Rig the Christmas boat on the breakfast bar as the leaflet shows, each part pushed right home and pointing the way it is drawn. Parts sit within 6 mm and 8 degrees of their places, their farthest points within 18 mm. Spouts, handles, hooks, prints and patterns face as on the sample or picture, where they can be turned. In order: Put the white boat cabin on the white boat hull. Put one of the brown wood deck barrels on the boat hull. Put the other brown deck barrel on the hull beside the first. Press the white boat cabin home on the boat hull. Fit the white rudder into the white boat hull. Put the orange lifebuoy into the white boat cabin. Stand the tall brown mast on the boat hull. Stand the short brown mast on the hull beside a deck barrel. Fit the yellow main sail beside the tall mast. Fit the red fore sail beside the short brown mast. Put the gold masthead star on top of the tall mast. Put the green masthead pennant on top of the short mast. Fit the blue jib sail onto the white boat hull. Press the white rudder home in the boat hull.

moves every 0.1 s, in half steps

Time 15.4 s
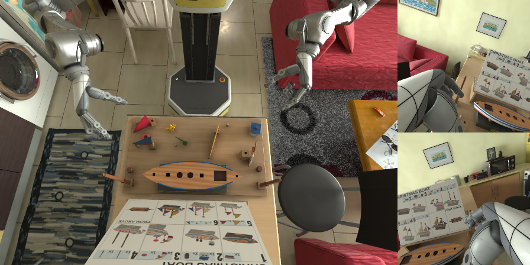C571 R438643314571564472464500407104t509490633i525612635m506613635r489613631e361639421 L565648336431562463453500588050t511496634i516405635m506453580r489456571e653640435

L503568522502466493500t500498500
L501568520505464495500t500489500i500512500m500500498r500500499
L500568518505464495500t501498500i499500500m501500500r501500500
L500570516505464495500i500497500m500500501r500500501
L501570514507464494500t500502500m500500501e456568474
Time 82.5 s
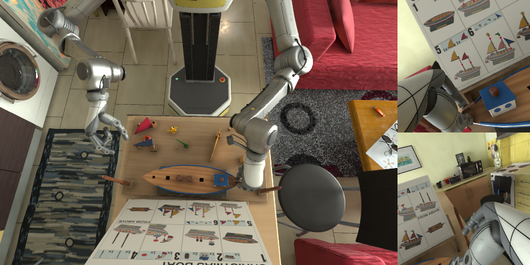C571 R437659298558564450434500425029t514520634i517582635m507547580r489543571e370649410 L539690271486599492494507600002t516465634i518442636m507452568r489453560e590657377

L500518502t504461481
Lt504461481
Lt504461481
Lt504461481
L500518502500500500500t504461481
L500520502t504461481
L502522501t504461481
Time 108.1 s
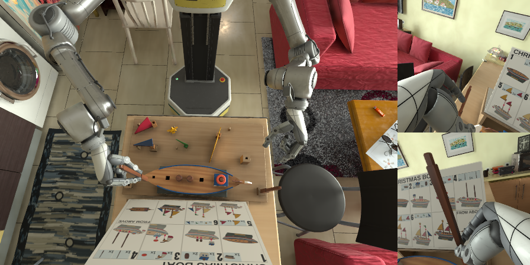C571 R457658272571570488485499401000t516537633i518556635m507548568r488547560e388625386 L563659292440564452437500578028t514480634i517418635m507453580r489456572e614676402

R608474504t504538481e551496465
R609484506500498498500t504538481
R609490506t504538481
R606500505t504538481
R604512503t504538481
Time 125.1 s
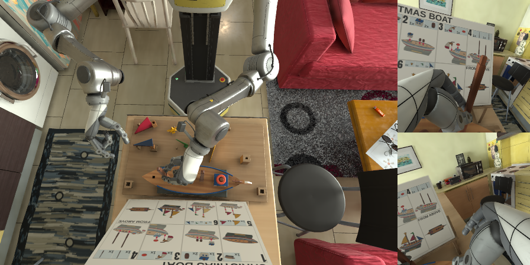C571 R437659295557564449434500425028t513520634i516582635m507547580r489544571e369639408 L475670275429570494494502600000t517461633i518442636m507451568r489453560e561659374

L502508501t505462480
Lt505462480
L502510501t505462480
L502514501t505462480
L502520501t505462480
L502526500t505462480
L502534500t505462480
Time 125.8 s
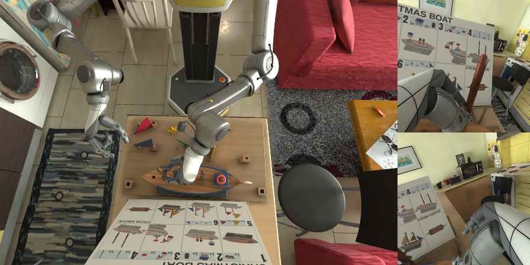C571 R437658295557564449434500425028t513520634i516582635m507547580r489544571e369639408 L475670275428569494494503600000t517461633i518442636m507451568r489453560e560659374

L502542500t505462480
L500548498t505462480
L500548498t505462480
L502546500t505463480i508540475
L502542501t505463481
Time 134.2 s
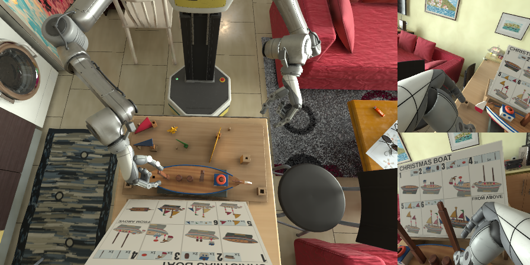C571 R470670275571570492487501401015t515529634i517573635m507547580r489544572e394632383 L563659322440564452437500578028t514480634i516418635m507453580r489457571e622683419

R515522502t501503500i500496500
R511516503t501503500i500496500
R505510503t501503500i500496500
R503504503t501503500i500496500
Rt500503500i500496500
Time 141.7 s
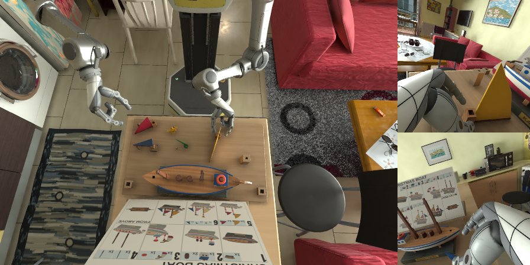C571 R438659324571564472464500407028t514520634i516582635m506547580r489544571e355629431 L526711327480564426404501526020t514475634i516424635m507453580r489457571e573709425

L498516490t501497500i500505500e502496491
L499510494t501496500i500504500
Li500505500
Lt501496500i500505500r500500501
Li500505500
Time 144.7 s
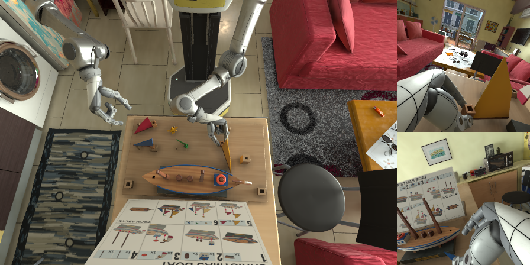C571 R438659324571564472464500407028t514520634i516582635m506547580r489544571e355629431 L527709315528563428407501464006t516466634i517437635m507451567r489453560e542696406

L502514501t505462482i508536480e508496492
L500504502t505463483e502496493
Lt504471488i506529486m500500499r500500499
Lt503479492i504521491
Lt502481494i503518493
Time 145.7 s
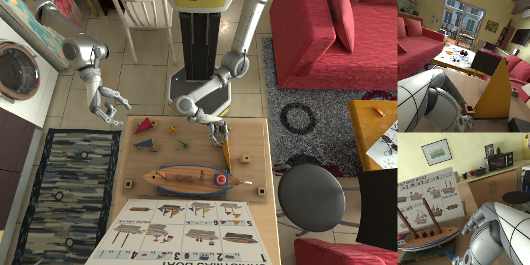C571 R438659324571564472464500407028t514520634i516582635m506547580r489544571e355629431 L527712315529561426407500464007t516467634i517436636m507451567r489453560e544696406

L503506503494500499500t501495499i501505499m499501502r500501502
L503506503496500499500m499501503r501501503e507498494
L500504502t501496499m500501504e504496493
L502502501t501495499r500501502e501496494
L502500501500500502500m500500502r500501502
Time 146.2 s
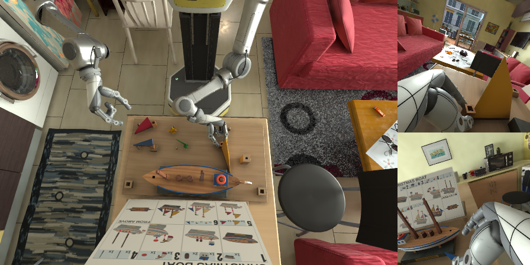C571 R438659325571564472464500407028t514520634i516582635m506547580r489544571e355629431 L527713316529559424407500464006t516467634i517436636m507453572r489455563e546696405

L502500501i500505498
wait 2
Lt501496499i500504499
Lt500499500i500501500
Lt500501500i500499500
hold
Lt500501500i500499500
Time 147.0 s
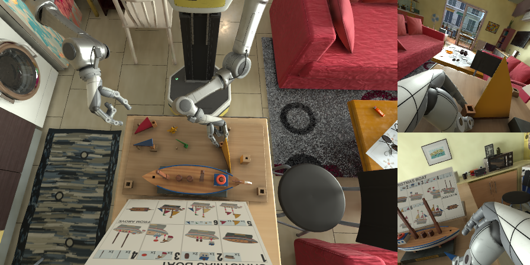C571 R438659324571564472464500407028t514520634i516582635m506547580r489544571e355629431 L527713315529559425407499464009t515469634i517435636m507452573r489455565e546696405

Lt500501500i500499500
Lt499503500i499497500
Lt499503500i499496500
Li500495500m500500502r500501502
Lt500499500i500496500m500501504r500501504
Li500498500m500501505r500501505
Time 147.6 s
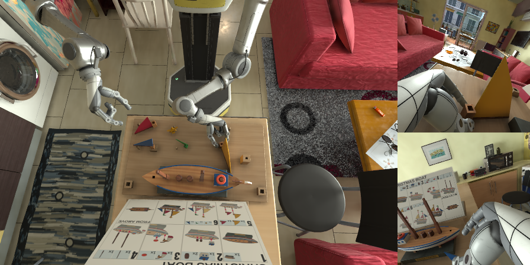C571 R438659324571564472464500407028t514520634i516582635m506547580r489544571e355629431 L527714315529559425407499464014t515472634i517430636m507453574r489456566e546696405

hold
Lt500499500m500500502r500500502
Lm500500502r500500501
Lm500499502r500500501
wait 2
Rt500499500i500501500 L501496504t500503500i500497500
L499492506t499506500i500494500
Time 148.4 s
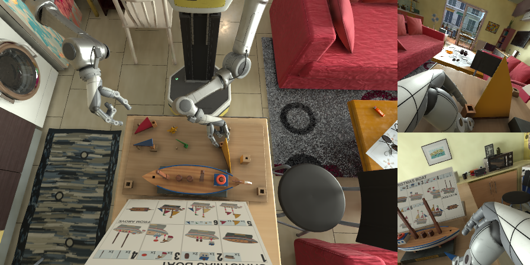C571 R438659324571564472464500407028t514520634i516582635m506547580r489544571e355629431 L527713315529559425407499464013t515470634i517429636m507453580r489457571e546696405

Ri500501500 L497482513t499509500i500491500e483504514
L497472519500502500500t499507500e475512525
L496458528498508499500e488518528
L499448531496516499500e512518524
R513496503500502500500 L509436529496526499500e539518517
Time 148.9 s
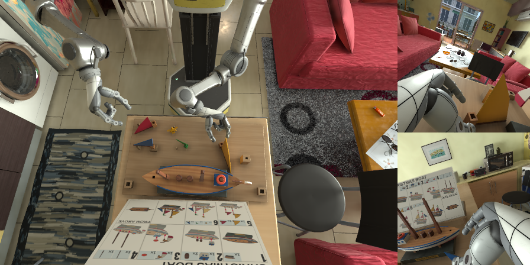C571 R438659324571564472464500407029t513519634i516583635m506547580r489544571e355629432 L526706320525559423405499468027t514479634i517419636m507453580r489457571e545700411

R528496504500508500500 L518428522495534497500e549520517
R554504503502516501500 L528426512493536498500e545522522
R577516504502524501500 L538424503494536499500e548516519
R596530503500528502500 L546424495494538499500
R604538503500530502500e580594408 L551426488494538499500
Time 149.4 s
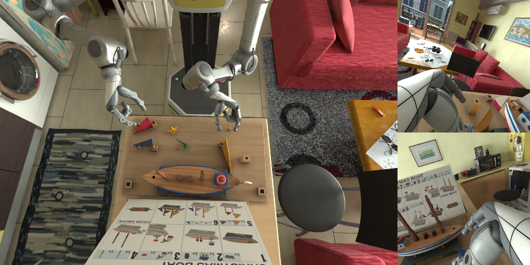C571 R450661325567565464452501413030t513519634i516583635m506547580r489544571e363643419 L531687323500556417400499499027t514480634i517419636m507453580r489457571e559705415

R608542502503530503500e596590404 L554428485494538499500
R606544503501530504500e610584409 L555428482492540500500
R604548503500530502500e620580419 L555430480492540502500
R604548503502530501500e628570427 L555432480494538501500
R603548501503530503500e637562436 L556434478494538501500
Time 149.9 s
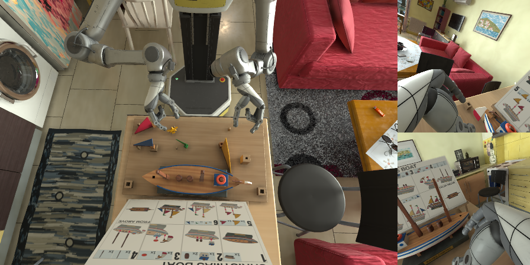C571 R479675324552567447428501431030t513519634i516583635m506547580r489544571e392665397 L544667317467551420407499538027t514480634i517419636m507453580r489457571e581701413

R603550501501528504500e639552447 L557436474492538502500
R603550501501528504500e640544459 L559436473493538504500
R601550500502530501500e649552480 L559436473495538503500
R598550499502530501500e658568507 L555440474495538503500
R595556499502530501500e658562521 L549444474495536505500
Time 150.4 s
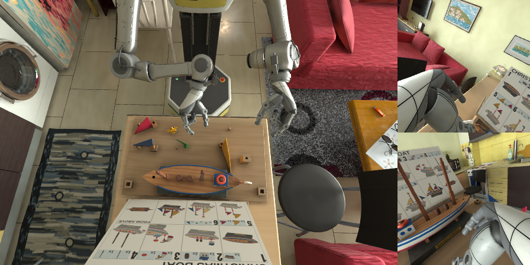C571 R502687323537569437413501450030t513519634i516583635m506547580r489544571e431680390 L557652311443547433424500565028t514480634i517419636m507453580r489457571e605691411

R590554497500528502500 L538456480497528505500
R579552495500526502500 L524470488499518502500
R560546493500522502500 L511486495
R543538491500518500500e570486499
R523524494500510500500e542484494
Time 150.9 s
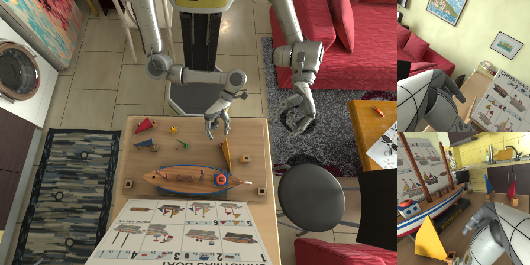C571 R524702321518570431404499474030t513519634i516583635m506547580r489544571e461683393 L564644307430544444437500578028t514480634i517419636m507453580r489457571e614684411

R510512498502506500500e522490499
R502504500
hold
hold
hold
hold
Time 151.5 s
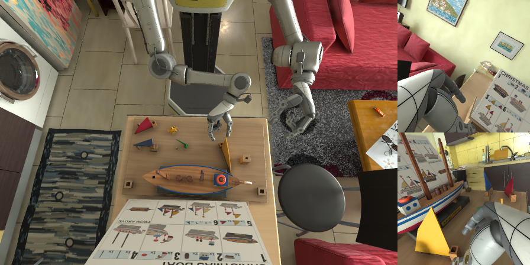C571 R525704320516571431403499476030t513519634i516583635m506547580r489544571e463682393 L564644307430544443437500578028t514480634i517419636m507453580r489457571e614685411

R496498501 L494498501
R494498501 L492496502
hold
hold
hold
R500506498t500501500i500499500
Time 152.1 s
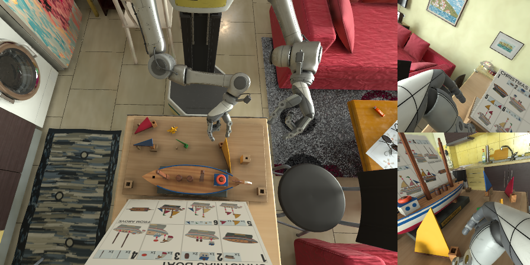C571 R525704320516571431403499476030t513519634i516583635m506547580r489544571e463682393 L563644307430544443437500578028t514480634i517419636m507453580r489457571e613685411

R500514492t501505500i500496500
R501522487i500495500
R502526485498498500500t501504500i500495500e504492493
R501528487t501504500i500495500e502490491
R501524487i500495500e503486489
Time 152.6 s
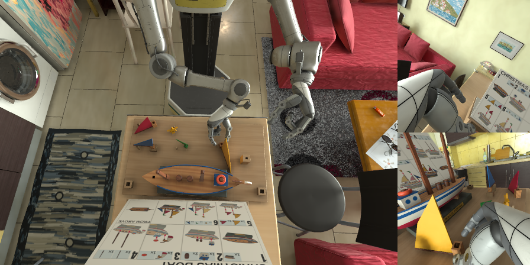C571 R526710316516570431403498476022t514524634i517577635m507547580r489544571e464681392 L563644307430544443437500578028t514480634i517419636m507453580r489457571e613685411

R500516492t501503500i500495500e504490493
R499508496t501504500i500495500
Ri500495500
R499500502t501504500i500495500
Rt501504500i500495500
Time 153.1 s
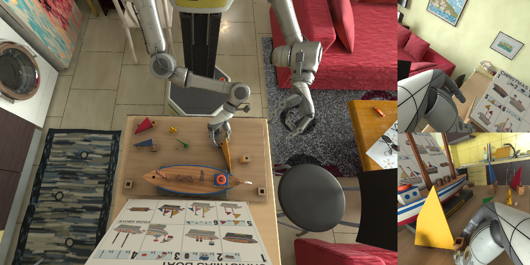C571 R526713314516570431403499476013t515529634i517570636m507547580r489544571e464680391 L563644307430544443437500578028t514480634i517419636m507453580r489457571e613685411

Ri500495500
Rt500504500i500494500
Rt500504500i500494500
Rt500508498i501492497
Rt502523492i504477490m500500497r500500498
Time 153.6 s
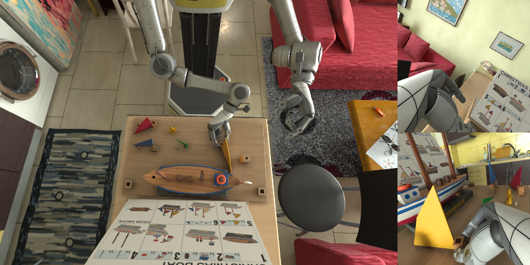C571 R526713315516570431403499476006t516533635i517564636m507547580r489544571e464680392 L563644307430544443437500578028t514480634i517419636m507453580r489457571e613685411

R498498500t504537483i507465481r500500497
Rt505540480i508463478m500500496r500500497
R499496502t505540480i508462478m500500497r500500497
R499490502t505539481i508461478m500500497r500500497
R497480503500498500500t505539481m500500497r500500497
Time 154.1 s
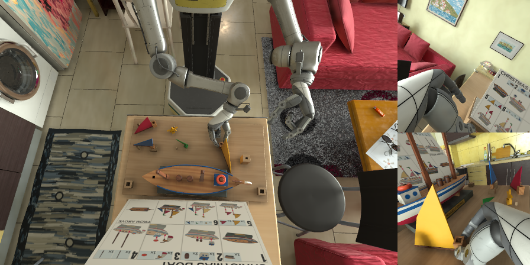C571 R526713314516570431403499476004t516535634i517563635m507547575r489544567e464680391 L563644307430544443437500578028t514480634i517419636m507453580r489457571e613685411

R494458501500490500500t505539481m500500497r500501497
R491436498500482498500t505539481i508461477m500500497r500501497e459480477
R486414495500474498500t505539481m500500497r500501497e442470467
R482400492500468500500t505539481m500500497e433462463 L497498503
R479390489500464500500t505539481m500501497r500501498e429456464
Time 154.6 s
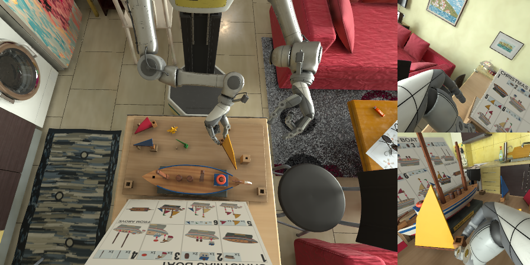C571 R524695313529570435409499458004t516535634i517563635m507548570r489545561e452674385 L563644307430544444437500578028t514480634i517419636m507453580r489457571e613685411

R477388483500464500500t505539481e430450466
R476388477500464498500t505539481r500502499e432444467
R475390473500464498500t505539481e433442471
R474390469500462500500t505539481e434436473
R471392466500462500500t505539481e437434478
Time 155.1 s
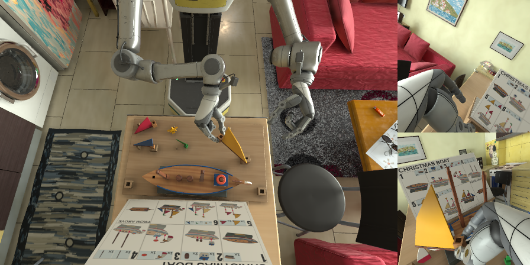C571 R520669308547570447426500433004t516535634i517563635m507549568r489547560e434659377 L563644307430544443437500578028t514480634i517419636m507453580r489457571e613685411

R469394458500464498500t504539481e440432482
R468398452500464498500t504539481e445432487
R466402446500464500500t504539481e452432489
R464406439500464500500t504539481e460426489
R464412430501462498500t504539481
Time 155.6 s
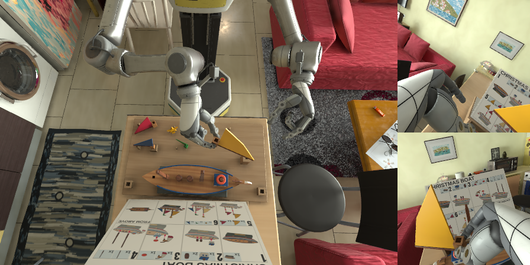C571 R512640294563571469456500410004t516535634i517563635m507549568r489547560e420640373 L563644307430544443437500578028t514480634i517419636m507453580r489457571e613685411

R463418425501462498500t504539481
R462432421500466498500t504539481
R466450422500470498500t504539481
R472476437500476498500t504539481
R481498455498482499500t504539481
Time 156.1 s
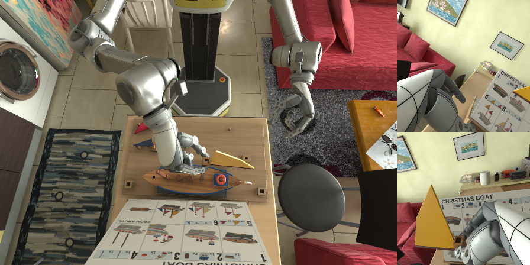C571 R505624277570571489483501401004t516535634i517563635m507549568r489547560e420624370 L563644307430544443437500577028t514480634i517419636m507453580r489457571e613685411

R488512476498490499500t504539481
R494512491t504539481
R496508501500500500500t504539481
Rt504539481
R499500502t504539481
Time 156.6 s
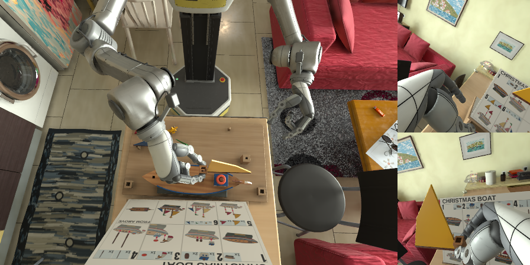C571 R503626272571570493490500400004t516535634i517563635m507549568r489547560e422624370 L563644307430544443437500578028t514480634i517419636m507453580r489457571e613685411

Rt504539481
Rt504539481
R497500503502502500500t504539481
R497502505501502498500t504539481
R497504505501502496500t504539481
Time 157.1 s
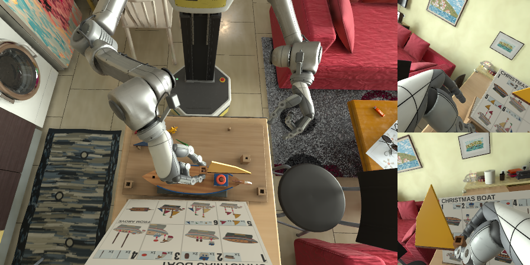C571 R504627272571570493490501401004t516535634i517563635m507549568r489547560e422625370 L563644307430544443437500578028t514480634i517419636m507453580r489457571e613685411

R497506505503502495500t504539481
R497510505t504539481
R497512505t504539481
R497512503t504539481
R497508503500502500500t504539481
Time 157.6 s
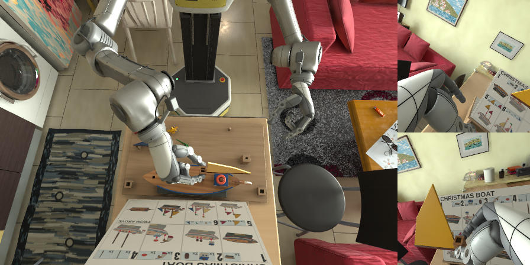C571 R503630272573569494489503401004t516535634i517563635m507549568r489547560e421627370 L563644307430544443437500578028t514480634i517419636m507453580r489457571e613685411

R499506502t504539481
R499502502t504539481
Rt504539481
Rt504539481
Rt504539481
Rt504539481
Rt504539481
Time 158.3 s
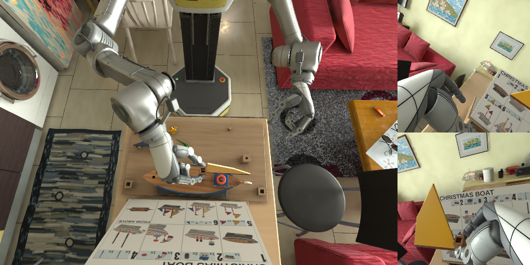C571 R503631272572569493488503401004t516535634i517563635m507549568r489547560e421628370 L563644307430544443437500578028t514480634i517419636m507453580r489457571e613685411

R499500502500500502500t504539481
R499502502t504539481
R499508504499500502500t504539481
R497512505t504539481
R497512503t504539481
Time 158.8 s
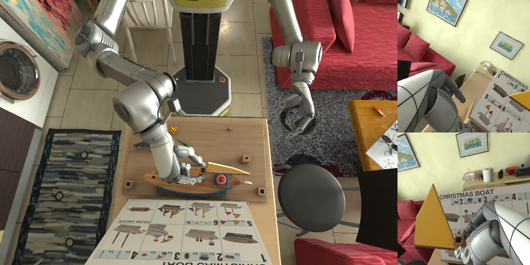C571 R503632272571570493488502401004t516535634i517563635m507549568r489547560e421628370 L563644307430544443437500578028t514480634i517419636m507453580r489457571e613685411

R497510503t504539481
Rt504539481
Rt504539481
R499500502t504539481
Rt504539481
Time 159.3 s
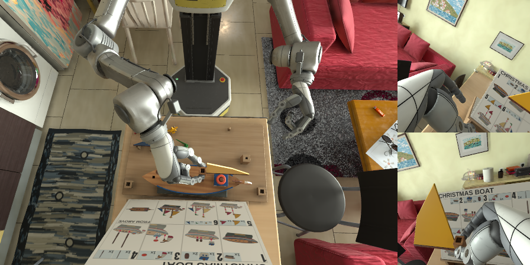C571 R503633272571570493488502401004t516535634i517563635m507549568r489547560e421629371 L563644307430544443437500578028t514480634i517419636m507453580r489457571e613685411

R499502502t504539481
R499510502t504539481
R499520502500500502500t504539481e502500500
R499540504t504539481e500516502
R497560505500498502500t504539481e503534503
